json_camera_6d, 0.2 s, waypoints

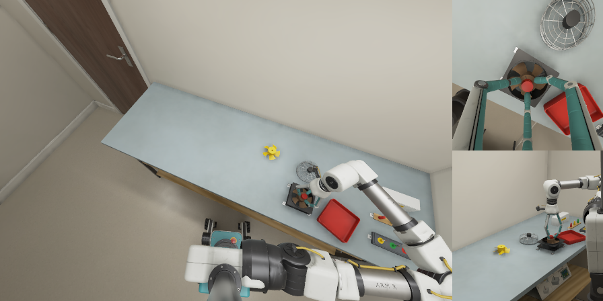R 390 226 840, 0 45 89, 92 35 -18, 34, tips 0 -24 199, 21 12 199, -21 11 200. Base. Camera 935, -1 -45 -89
{"arm": {"position": [0.390, 0.226, 0.840], "rotation": [0.395, -0.820, 0.414, 0.919, 0.351, -0.180], "gripper": 0.034, "thumb": [0.000, -0.024, 0.199], "index": [0.021, 0.012, 0.199], "middle": [-0.021, 0.011, 0.200]}, "base": [0.000, 0.000, 0.000]}

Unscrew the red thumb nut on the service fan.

{"arm": {"position": [0.391, 0.227, 0.840], "rotation": [0.866, -0.449, 0.219, 0.500, 0.770, -0.396], "gripper": 0.034, "thumb": [0.000, -0.023, 0.199], "index": [0.020, 0.011, 0.199], "middle": [-0.020, 0.011, 0.199]}, "base": [0.000, 0.000, 0.000]}
